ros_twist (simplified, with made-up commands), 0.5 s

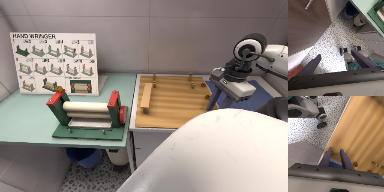R 151 -500 942, 1 1 -100, 86 -52 0, 36. L 335 285 1176, 0 0 -100, 0 -100 0, 128. Base. Head -48 42. Camera 126 -62 1335, 50 -55 -67, -74 -67 0

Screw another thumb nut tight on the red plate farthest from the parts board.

right_twist: {linear: {x: -0.050, y: -0.041, z: -0.035}, angular: {x: -0.01, y: 0.00, z: 0.24}}
right_gripper: {position: 0.036}
left_twist: {linear: {x: 0.000, y: 0.000, z: 0.000}, angular: {x: 0.00, y: 0.00, z: 0.00}}
left_gripper: {position: 0.128}
cmd_vel: {linear: {x: 0.000, y: 0.000}, angular: {z: 0.000}}
head: {pan: 0.00, tilt: 0.00}
